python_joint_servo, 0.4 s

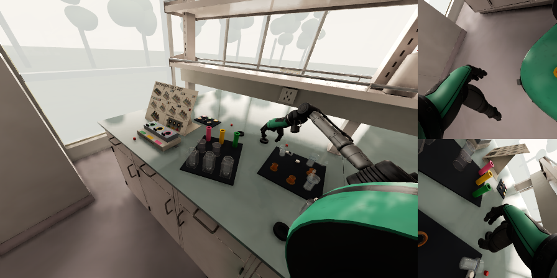R joints 14 71 14 66 84 -67 -58, 467 -670 966, 11 -25 -96, 92 38 1, 46, tips 15 16 124, 24 77 125, 6 77 125, -10 40 67, -21 39 60. L joints -25 9 0 60 3 0 -4, 131 312 419, -13 16 -98, -99 7 14, 96, tips 15 12 123, 21 -106 124, 4 -106 125, -13 -107 122, -28 -104 102. Torso joints 269. Base. Head -32 28. Camera 122 -48 1343, 70 -47 -54, -53 -85 5
right.servo_j([0.242, 1.238, 0.241, 1.148, 1.467, -1.163, -1.010])
right.gripper.move(0.046)
right.move_thumb(0.015, 0.016, 0.124)
right.move_index(0.024, 0.077, 0.125)
right.move_middle(0.006, 0.077, 0.125)
right.move_ring(-0.010, 0.040, 0.067)
right.move_little(-0.021, 0.039, 0.060)
left.servo_j([-0.430, 0.165, 0.007, 1.041, 0.060, -0.004, -0.071])
left.gripper.move(0.096)
left.move_thumb(0.015, 0.012, 0.123)
left.move_index(0.021, -0.106, 0.124)
left.move_middle(0.004, -0.106, 0.125)
left.move_ring(-0.013, -0.107, 0.122)
left.move_little(-0.028, -0.104, 0.102)
torso.move(0.269)
base.move(0.000, 0.000, 0.000)
head.move(-0.558, 0.490)

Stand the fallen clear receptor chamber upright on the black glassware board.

right.servo_j([0.145, 1.182, 0.405, 0.961, 1.515, -1.135, -1.435])
right.move_ring(-0.010, 0.041, 0.066)
left.servo_j([-0.430, 0.166, 0.006, 1.040, 0.060, -0.004, -0.070])
